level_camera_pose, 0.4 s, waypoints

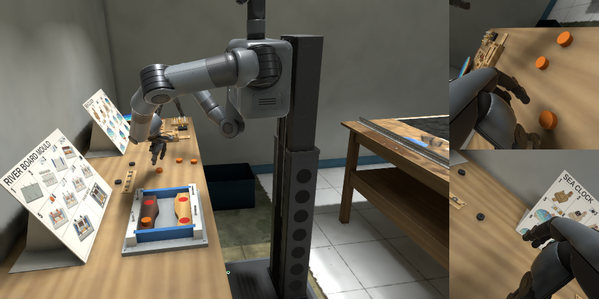R -274 394 1504, 0 100 0, -99 0 -15, 96, tips 17 -13 122, 29 106 123, 6 107 125, -18 107 121. L -301 526 1265, -24 97 3, -16 0 -99, 30, tips 17 -15 123, 26 -78 124, 6 -44 75, -13 -40 66. Base. Camera 590, -1 36 93, 100 2 0
R432598626500600500401500485096t500500500i500500500m500500500r500500500 L425632566476597503484500401030t500500500i500500500m500500500r500500500 B500500500

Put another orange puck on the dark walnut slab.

L425643566476597503484500401029m500500499r500500499
